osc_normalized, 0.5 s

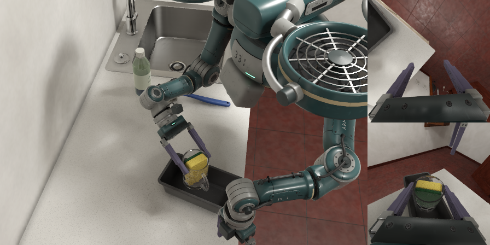R 315 32 152, -8 86 -50, 100 10 0, 76. L 397 295 157, 0 0 -100, 0 100 0, 80. Camera 779 620 1144, -39 -55 -74, -81 58 0

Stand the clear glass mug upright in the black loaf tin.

[-0.014, 0.002, -0.275, 0.005, 0.000, 0.002, -0.65, 0.000, 0.000, 0.000, 0.000, 0.000, 0.000, -1.00]
